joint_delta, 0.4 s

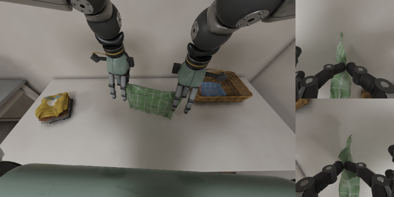R joints 144 31 -111 129 -69 32 18, 411 -121 302, 15 -2 -99, -97 19 -15, 0, tips 0 -10 143, 23 78 145, 0 6 144, -23 78 145. L joints 140 30 -112 121 -70 30 -12, 458 114 302, 16 -2 -99, 97 -20 16, 0, tips 0 11 144, 23 -78 145, 0 -6 144, -23 -77 145. Torso joints 693. Base. Camera 130 4 612, 61 3 -79, 4 -100 0

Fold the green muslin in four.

R519524493501502502373500t500507497i500500500m500489495r500501500 L546525523579493520665501t500491497i500500500m500511495r500500500 B500500500
